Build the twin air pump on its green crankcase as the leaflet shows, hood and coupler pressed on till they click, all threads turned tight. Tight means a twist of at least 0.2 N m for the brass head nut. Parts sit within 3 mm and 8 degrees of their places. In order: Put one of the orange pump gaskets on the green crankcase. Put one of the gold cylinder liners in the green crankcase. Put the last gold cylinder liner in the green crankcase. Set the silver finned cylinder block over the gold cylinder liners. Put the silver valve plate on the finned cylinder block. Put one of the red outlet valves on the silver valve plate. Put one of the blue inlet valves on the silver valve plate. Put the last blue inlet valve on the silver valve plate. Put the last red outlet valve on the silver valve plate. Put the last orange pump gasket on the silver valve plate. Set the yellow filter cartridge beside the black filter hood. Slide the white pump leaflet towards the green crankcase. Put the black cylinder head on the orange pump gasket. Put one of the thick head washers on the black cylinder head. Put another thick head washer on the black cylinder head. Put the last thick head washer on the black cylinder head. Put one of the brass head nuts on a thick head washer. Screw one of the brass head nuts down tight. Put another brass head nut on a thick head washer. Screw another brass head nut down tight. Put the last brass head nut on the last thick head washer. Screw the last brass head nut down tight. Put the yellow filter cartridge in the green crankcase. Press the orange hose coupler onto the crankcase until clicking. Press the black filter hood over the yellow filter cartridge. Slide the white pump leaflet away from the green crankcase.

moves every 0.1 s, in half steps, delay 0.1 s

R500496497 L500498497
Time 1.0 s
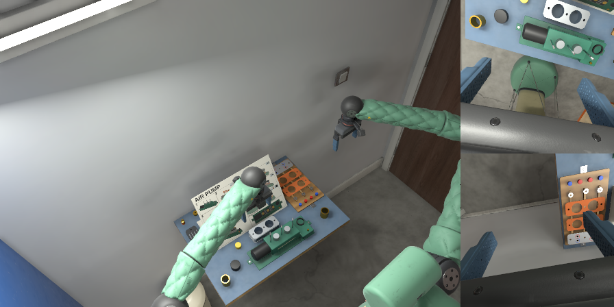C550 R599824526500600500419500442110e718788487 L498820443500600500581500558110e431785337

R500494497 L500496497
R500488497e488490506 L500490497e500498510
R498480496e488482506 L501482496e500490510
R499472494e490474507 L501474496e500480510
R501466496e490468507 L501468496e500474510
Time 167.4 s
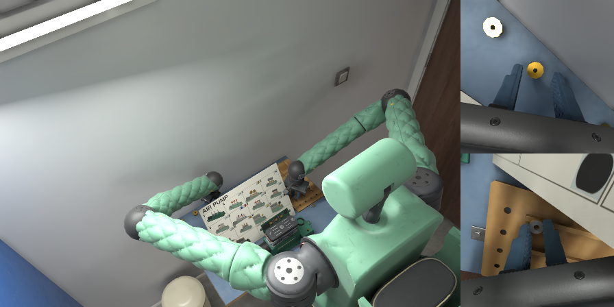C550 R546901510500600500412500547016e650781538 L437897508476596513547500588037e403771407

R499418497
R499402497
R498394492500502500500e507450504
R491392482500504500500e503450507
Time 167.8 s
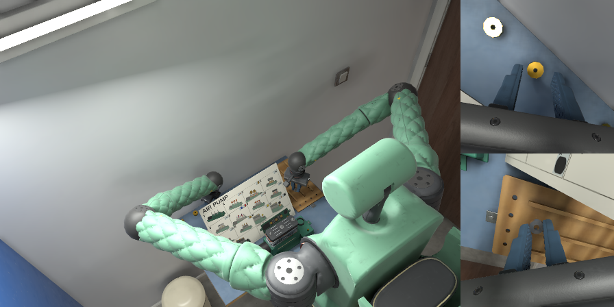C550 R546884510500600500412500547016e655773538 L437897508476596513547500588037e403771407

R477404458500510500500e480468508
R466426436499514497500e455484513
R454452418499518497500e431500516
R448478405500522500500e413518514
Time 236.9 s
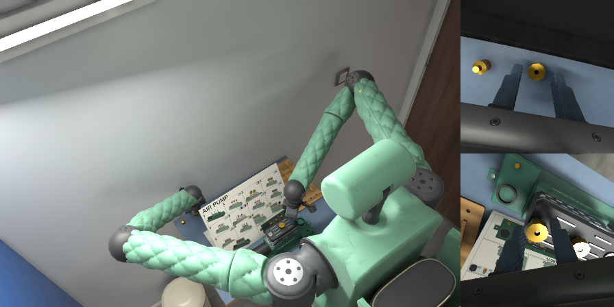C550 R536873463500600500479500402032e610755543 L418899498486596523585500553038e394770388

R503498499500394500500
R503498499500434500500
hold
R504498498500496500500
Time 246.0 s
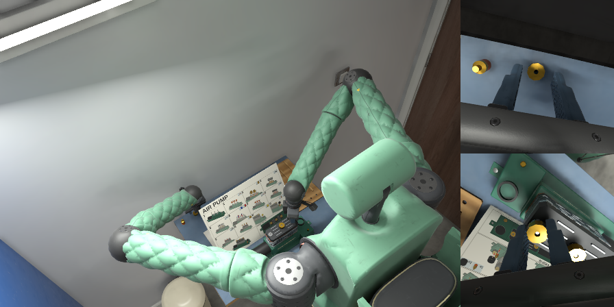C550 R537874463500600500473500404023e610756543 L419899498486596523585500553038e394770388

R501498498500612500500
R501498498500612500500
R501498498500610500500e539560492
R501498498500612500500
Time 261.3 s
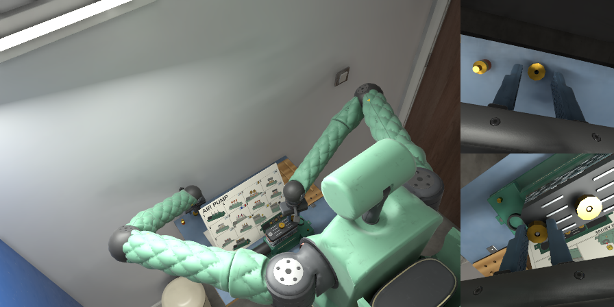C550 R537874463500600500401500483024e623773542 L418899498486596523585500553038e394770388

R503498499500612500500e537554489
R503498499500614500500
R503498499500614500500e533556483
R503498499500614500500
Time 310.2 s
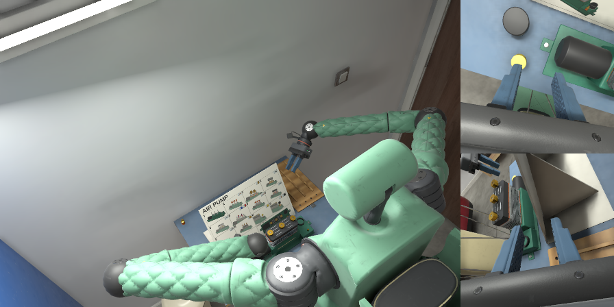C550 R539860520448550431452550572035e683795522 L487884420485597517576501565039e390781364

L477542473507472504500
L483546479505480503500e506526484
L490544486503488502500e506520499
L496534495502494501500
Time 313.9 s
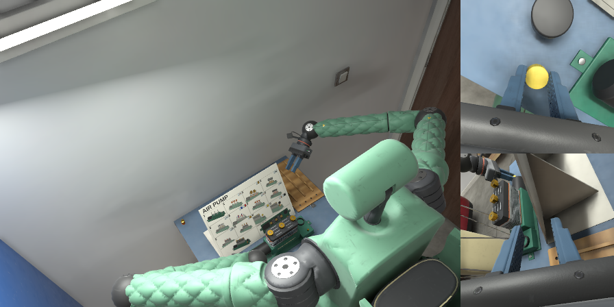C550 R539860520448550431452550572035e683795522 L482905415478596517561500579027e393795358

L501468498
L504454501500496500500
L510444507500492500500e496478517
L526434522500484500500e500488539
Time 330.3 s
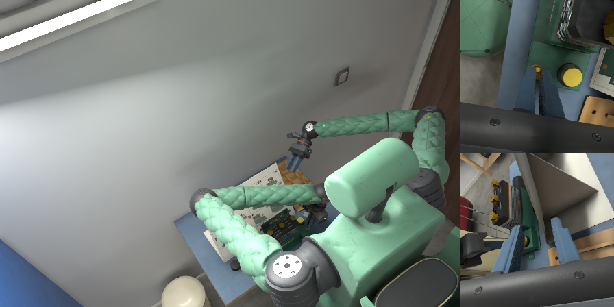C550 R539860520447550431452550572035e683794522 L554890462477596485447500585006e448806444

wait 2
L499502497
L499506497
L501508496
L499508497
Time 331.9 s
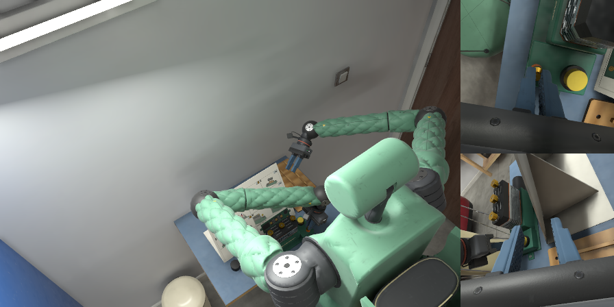C550 R539860520447550431452550572035e683794522 L555894462477596485447500585006e449808444

L499526497
L499532497
L499536497
L499534497
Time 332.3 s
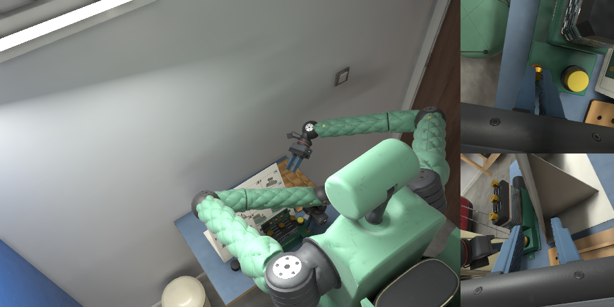C550 R539860520447550431452550572035e683794522 L555894462476596485447500585007e450808444

L499534497
hold
hold
L499524497
L499514497
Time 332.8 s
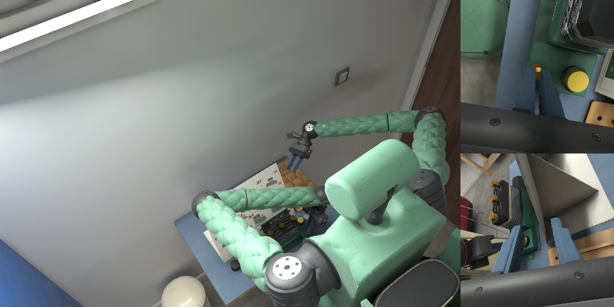C550 R539860520448550431452550572035e683795522 L555894462476596485447500585006e450808444

L501504498
L501496498
L501494498
hold
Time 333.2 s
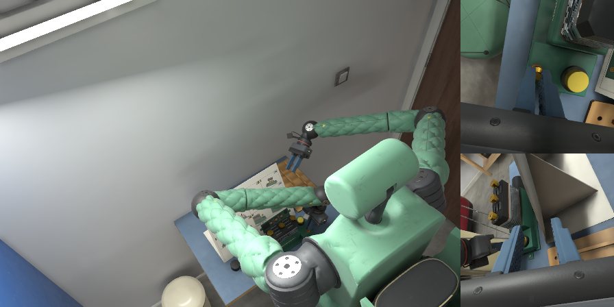C550 R539861521447550431452550572035e683795522 L555894462476596485447500585006e450808444

hold
hold
L501494498500500500512
hold
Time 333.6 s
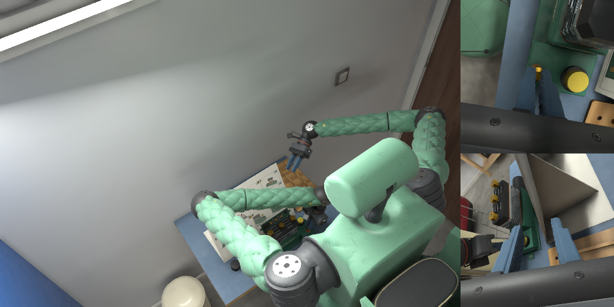C550 R539860520447550431452550572035e683794522 L555894462477596485447500585006e449808444

hold
hold
L499496497
L499486497
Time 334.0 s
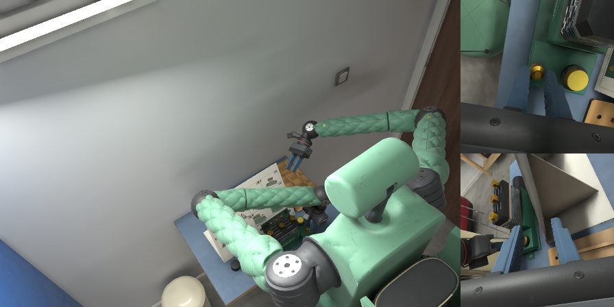C550 R539860520447550431452550572035e683794522 L555894462477596485447500584018e449808444

L499474497
L499458497
L498442496500500500503
L492422494
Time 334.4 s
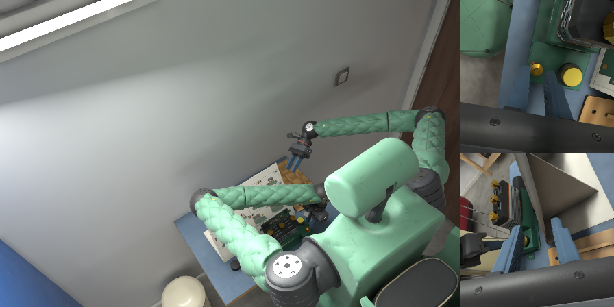C550 R539860520447550431452550572035e683794522 L555887462477596485447500585018e448806445

L482410490500500500508
L462412482
L440420471500500500510
L419440462
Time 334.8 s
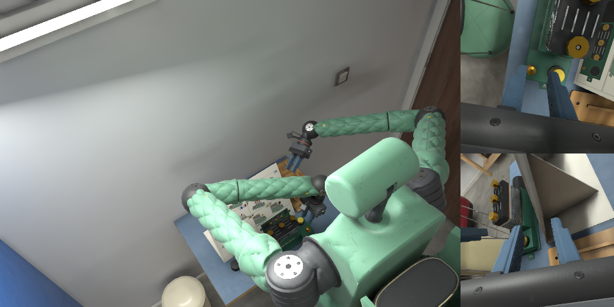C550 R539860520447550431452550572035e683794522 L549870460477596485447500585036e442796444

L407462459500500500508
L402484456
L402496456499500502507
L401504457
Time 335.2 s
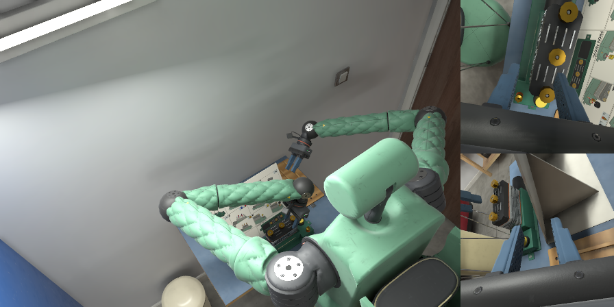C550 R539860520448550431452550572035e683794522 L530863451478596486447500585051e425788432

L401510457499500502504e424472413
L400516455e428474406
L402520456e433478402
L402526456e438482398
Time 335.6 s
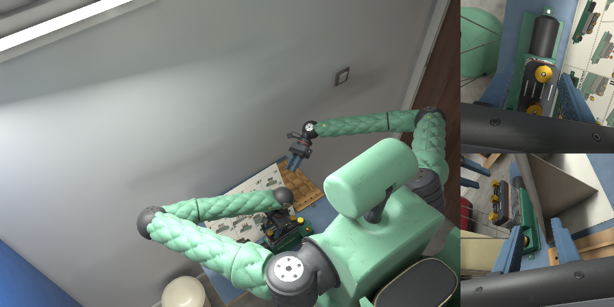C550 R539860520447550431452550572035e683794522 L506867442477596485447500585055e405782407

L404532457e447486399
L405536458e452484400
L405540458
L409542460
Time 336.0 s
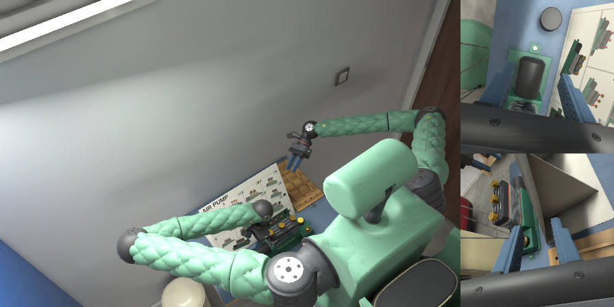C550 R539860520447550431452550572035e683794522 L488873434477596485447500585055e397779390

L413546461
L429558466
L445568475e493514457
L468568486e502522487
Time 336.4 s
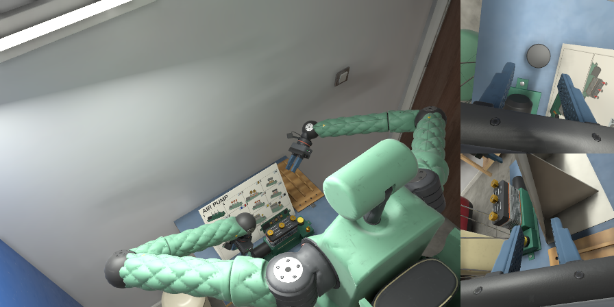C550 R539860520447550431452550572035e683794522 L472885427477596485447501585055e391779371

L487558494e505524503
L499538497e507520512
L501520498
L501508498
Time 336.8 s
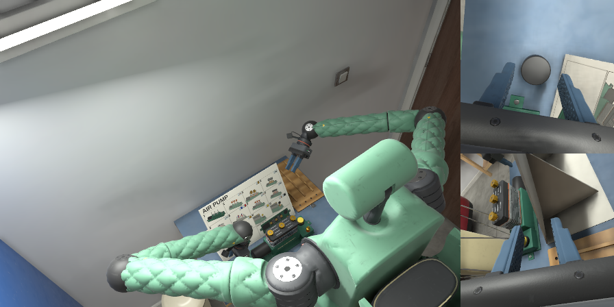C550 R539860520448550431452550572035e683794522 L469896426477596485447501585055e392783369

hold
L499498497
hold
L499502497
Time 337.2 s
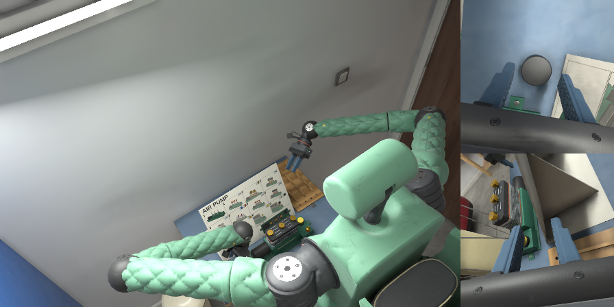C550 R539860520448550431452550572035e683794522 L469897426477596485447500585055e392784369

L500518500
L500534500
L501540498
L502536497
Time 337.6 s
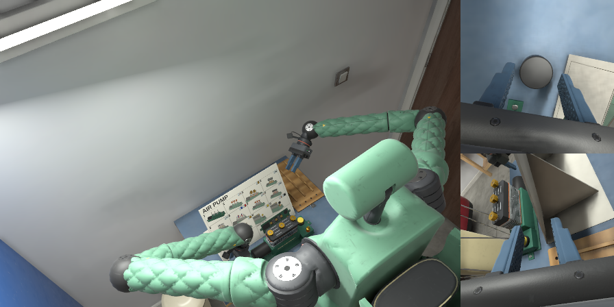C550 R539860520448550431452550572035e683794522 L469902426477596485447500585055e392786370

L501520498
hold
L499498497
L501498496502500501460
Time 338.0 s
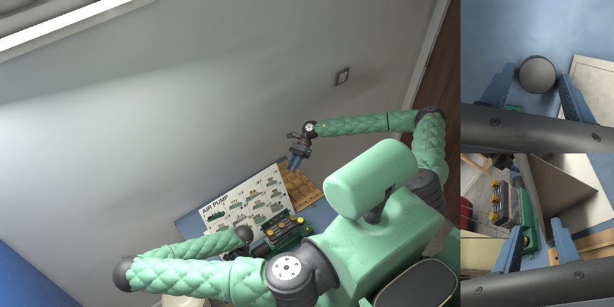C550 R539860520448550431452550572035e683794522 L469905426477596485447500585055e394789371

L499498497502500501460
L499498497500500500460
L499498497500500500460
L499498497500500500490
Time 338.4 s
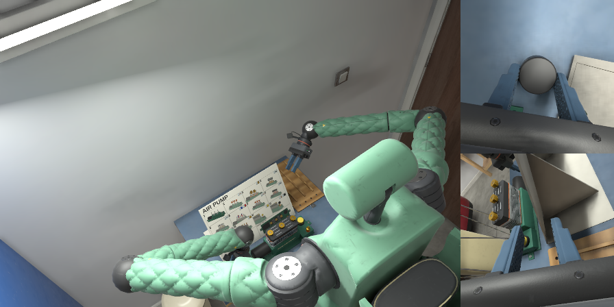C550 R539860520447550431452550572035e683794522 L469905426476596485447500585044e394789371

L499498497501500498490
L499498497501500498490
L499498497500500500500
hold
hold
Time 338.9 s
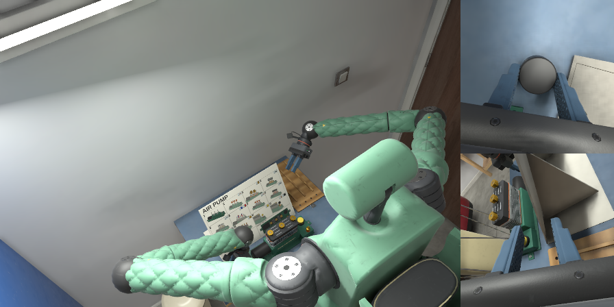C550 R539860520447550431452550572035e683794522 L469905426477596485447500585044e393789370

hold
hold
L501484498
L501468498e496480507
L504452501
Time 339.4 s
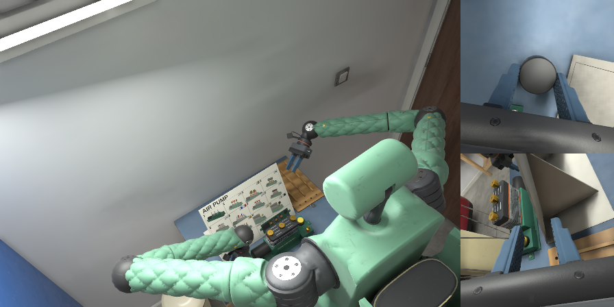C550 R539860520448550431452550572035e683794522 L469904426477596485447500585044e393789370

L513444506
L532436517499500502500
L550430529498500503500
L563428535e520486581
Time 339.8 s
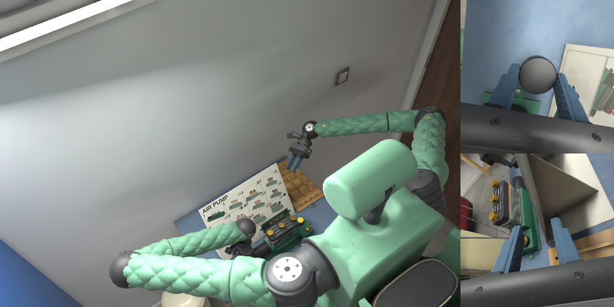C550 R539860520447550431452550572035e683794522 L474891429476596485447500585044e392784373

L566426537498500503500
L570422540498500503500
L569424537498500503500
L566426537498500503500
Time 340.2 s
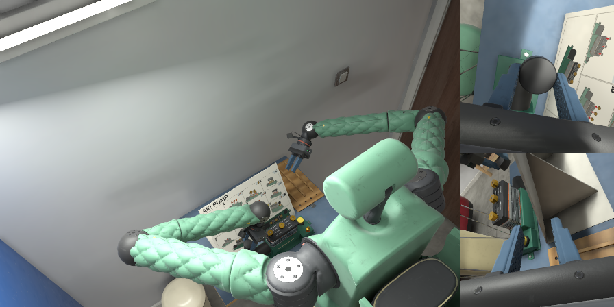C550 R539860521448550431452550572035e683794522 L488876438474595484447500585044e397781390

L569428537498500503500
L574432540498500503500e548482597
L576442544498500503500e554484599
L581452547498500503500e561490599
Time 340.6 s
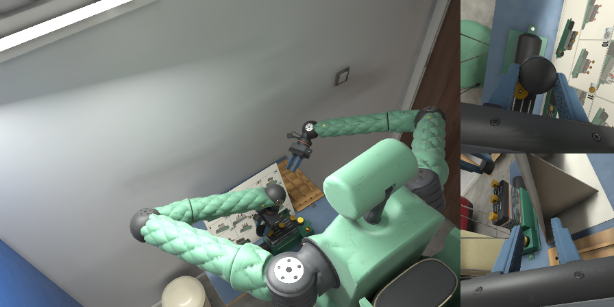C550 R539860520448550431452550572035e683794522 L503862447471594482447500585044e405778408

L586462551498500503500
L588472552498500503500e579482604
L591484551498500503500e588462610
L591494551e589476596
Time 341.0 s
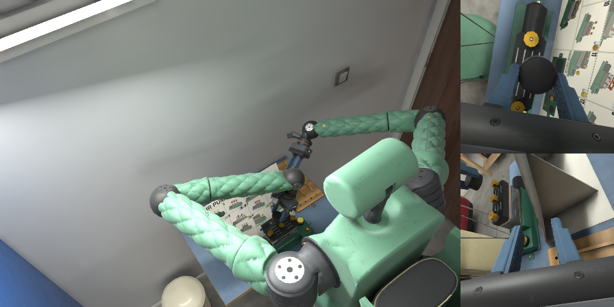C550 R539860520448550431452550572035e683794522 L521855458468593480447500585044e420776430

L591506551499500502500e589510579
L586526548499500502500
L576548541499500502500
L558572532501500503500
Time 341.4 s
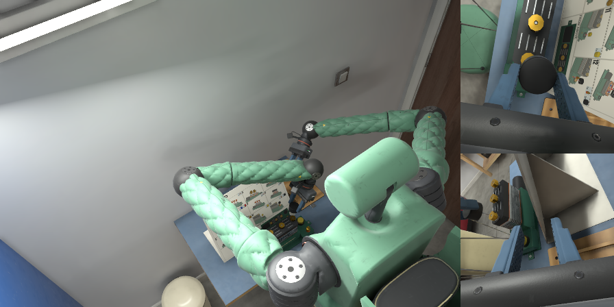C550 R539860520448550431452550572035e683794522 L540858469467592478447501585044e439775448

L540586522
L524594511
L509592504
L501576498
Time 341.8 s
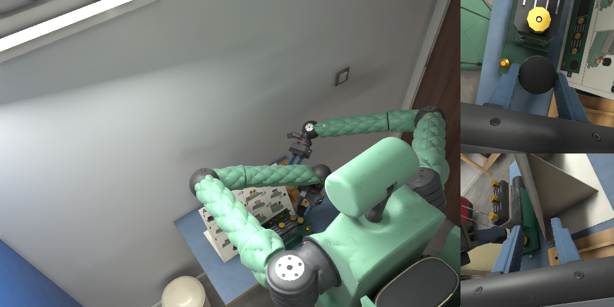C550 R539860520448550431452550572035e683794522 L548877474465591478447500584044e451786454

L499560497
L499542497500500500500
L499526497
L499512497
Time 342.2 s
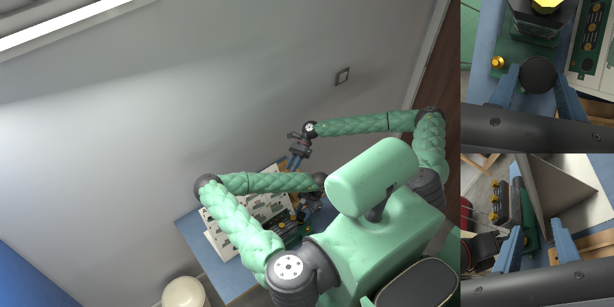C550 R539860520447550431452550572035e683794522 L548889474465591478447500585044e454794453

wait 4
L499496497
hold
L499496497
hold
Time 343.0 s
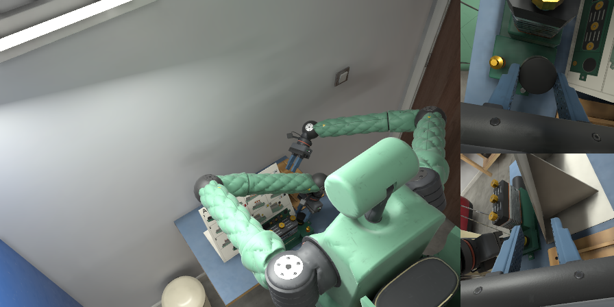C550 R539860520447550431452550572035e683794522 L548890474466591478447500585044e454795453

hold
L499506497
L501512498
L501514498
L501512498
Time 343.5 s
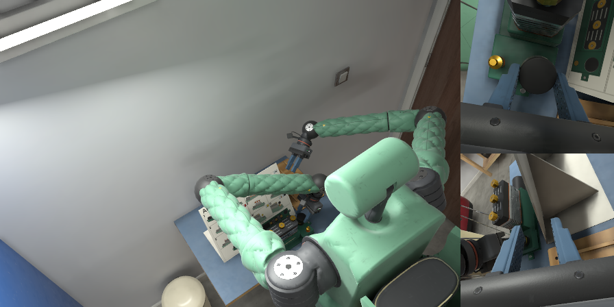C550 R539860520447550431452550572035e683794522 L548892474466591478447500585044e454796453

L501510496
L501506496
L498502496
L498500496
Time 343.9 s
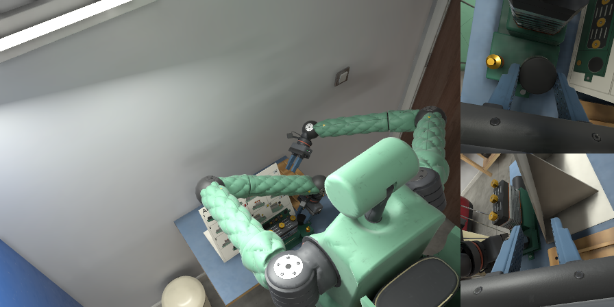C550 R539860520447550431452550572035e683794522 L548894474465591478447500585044e455797453

L496500495
L494498494
L494498494501500498500
L494498494502500497500
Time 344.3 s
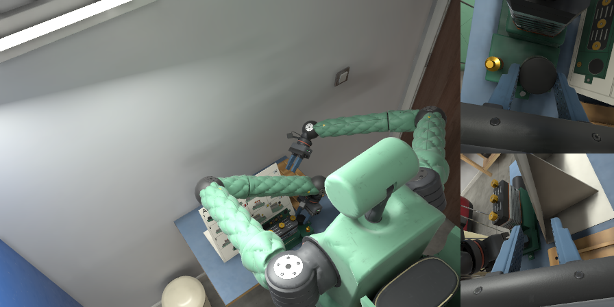C550 R539860520447550431452550572035e683794522 L547895474466592479447500585044e454797452

L493498493504500493500
L494498494506500492500
L494500494507500490500
L496500495507500490500
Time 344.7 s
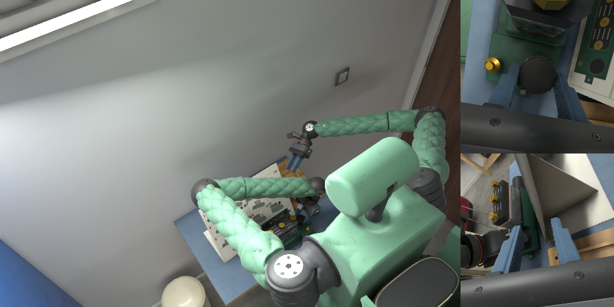C550 R539860520447550431452550572035e683794522 L547895474472594482447500585044e451797450

L498500496504500493500
L499500497502500497500
L501500498
hold
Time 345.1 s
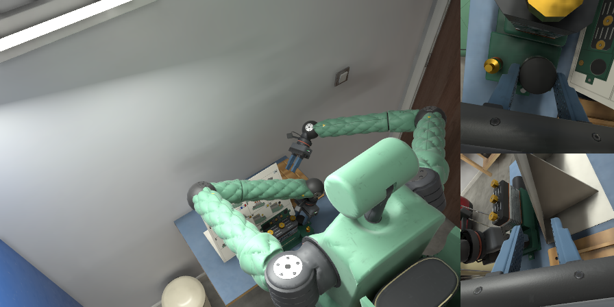C550 R539860520447550431452550572035e683794522 L547895474477596486447500585044e447798447

hold
L499498497
hold
L499504497
L499512497
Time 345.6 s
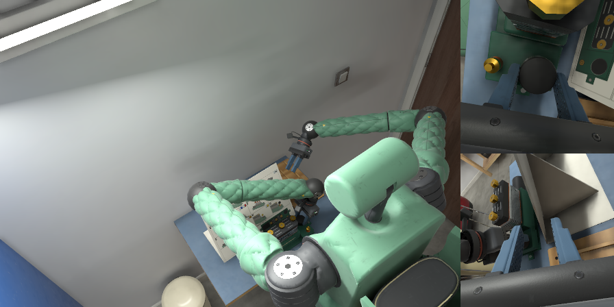C550 R539860520447550431452550572035e683794522 L547896474477596486447500585044e447798447

L499514497
L499520497
L499528497
L499532497
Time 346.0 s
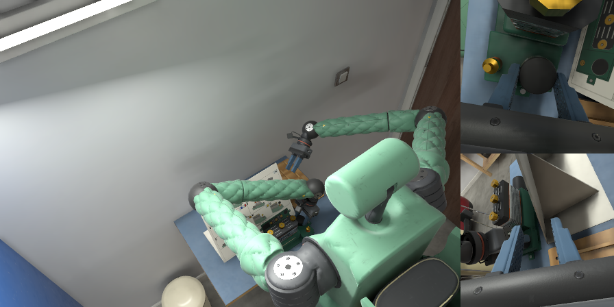C550 R539860520447550431452550572035e683794522 L547896474475596485447499585044e448799448

L499532497
hold
hold
hold
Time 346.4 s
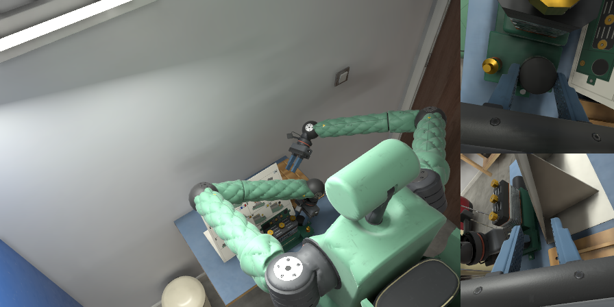C550 R539860520448550431452550572035e683794522 L547897474475596485447500585044e449799448

L499522497
L499512497
L499502497
L499494497
hold
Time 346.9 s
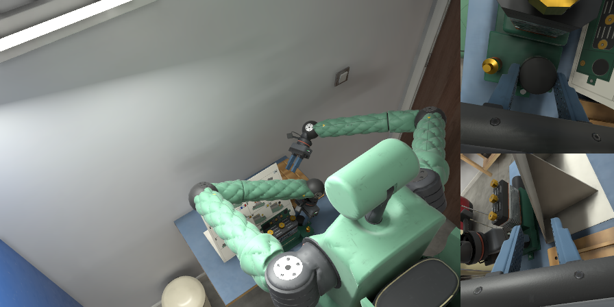C550 R539861521447550431452550572035e683795522 L547897474476596485447500585044e448799447

L499492497
hold
hold
L499492497500500500511
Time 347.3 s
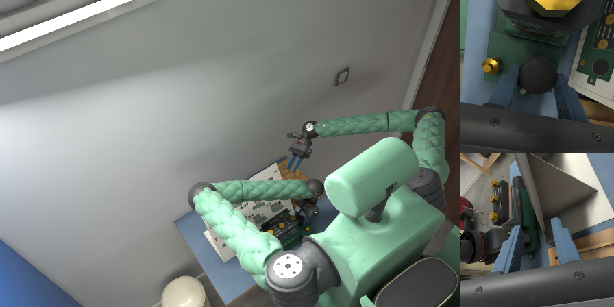C550 R539860520447550431452550572035e683794522 L547897474476596485447500585044e448799447

hold
hold
L499496497
L499498497
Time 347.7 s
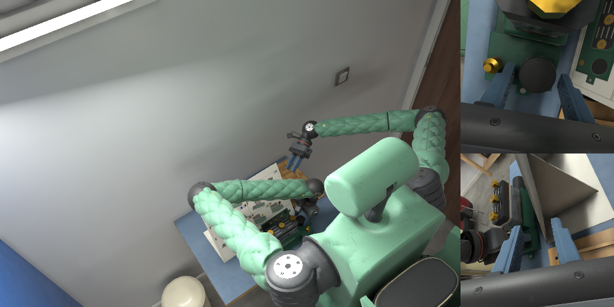C550 R539860520447550431452550572035e683794522 L547896474476596485447500585055e447798447

L501486498
L501468498
L499454497
R497498493 L499444494500500500503
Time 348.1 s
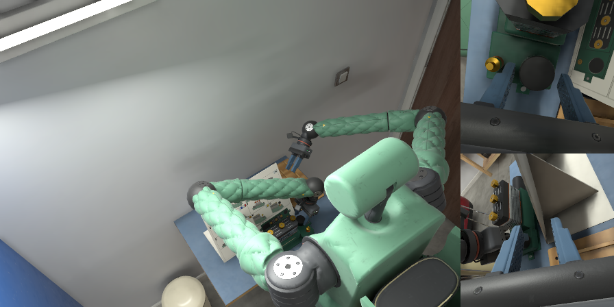C550 R539860520447550431452550572035e683794522 L547893474476596485447500585055e447797448

R487508479 L495428489
R479518464 L491416482500500500509
R470526455 L482410466
R468526454 L473412451500500500509
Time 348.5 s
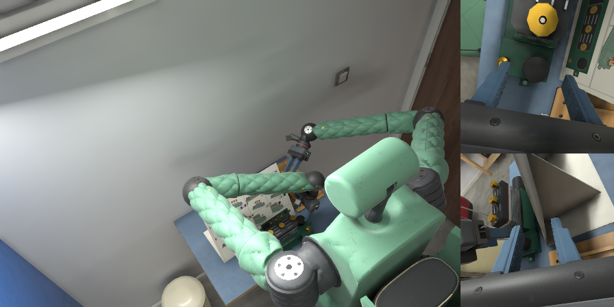C550 R537862517448550431452550572035e682796522 L546879472477596485447500585066e443789448

R470522458 L468422437
R475520462 L463426429500500500504
R480518469 L463430427e451456469
R483514474 L463432429
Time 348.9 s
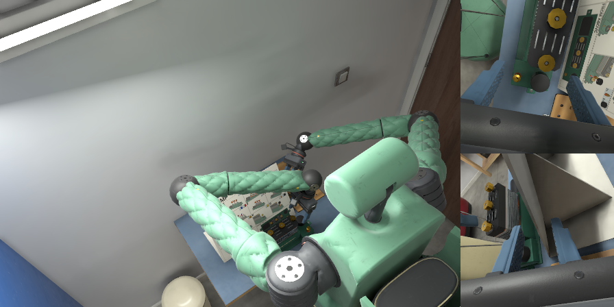C550 R531868509448550431452550572035e677800522 L540862460477596486447500585079e433780443

R485512476 L465434431
R486512478 L468440437
R490506486 L471450447
L477462458
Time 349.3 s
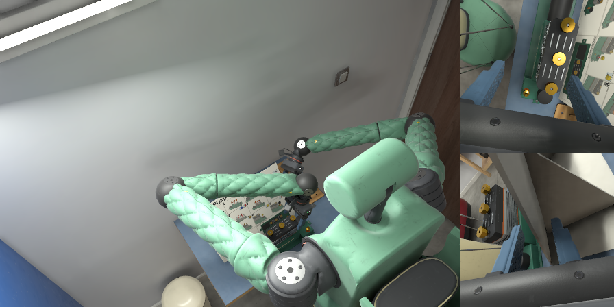C550 R527872504448550431452550572035e674804523 L532847445477596486447499585079e422770434

R499498497 L490480476
L497492491
hold
R499498497500500500497
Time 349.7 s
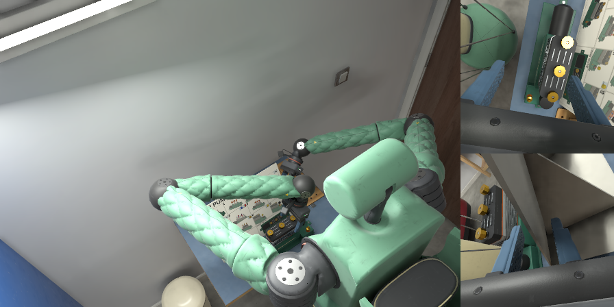C550 R527872503447550431452550572035e674804522 L530844441477596486447500585079e421769433

hold
hold
R499496497500500500497
R499496497
